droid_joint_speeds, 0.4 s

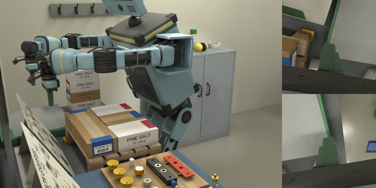R joints 103 59 -78 85 86 -91 29, 543 -413 944, 2 3 -100, -6 -100 -3, 0. L joints 115 4 -96 66 95 -84 59, 558 -17 945, 0 -3 -100, -5 -100 3, 0. Torso joints 435. Base. Camera 937 1412 1453, -50 -81 -31, -85 53 -1

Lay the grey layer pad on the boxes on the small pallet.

[-0.23, -0.03, -0.21, -0.07, -0.08, 0.41, 0.00, 1.00, -0.26, -0.04, -0.18, -0.12, -0.14, 0.29, -0.09, 1.00, 0.000, 0.000, 0.000, 0.000]
